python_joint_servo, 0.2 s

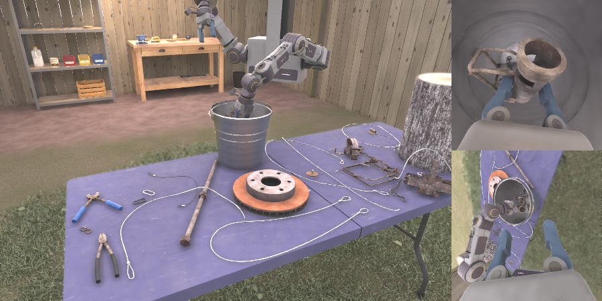R joints 162 35 55 85 76 -53 152, 393 -209 510, 35 32 -88, -11 -92 -38, 53. L joints 117 -16 13 62 -16 -51 86, 478 -4 178, -5 -25 -97, -81 58 -10, 37. Torso joints 419. Base. Camera 1661 497 639, -81 -39 -43, -44 90 0
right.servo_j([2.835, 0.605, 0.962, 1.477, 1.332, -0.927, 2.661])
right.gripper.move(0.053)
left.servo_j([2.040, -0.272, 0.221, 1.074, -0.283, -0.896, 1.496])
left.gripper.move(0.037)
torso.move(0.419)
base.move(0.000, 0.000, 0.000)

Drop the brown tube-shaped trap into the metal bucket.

left.servo_j([2.015, -0.274, 0.215, 1.061, -0.278, -0.888, 1.489])
left.gripper.move(0.056)
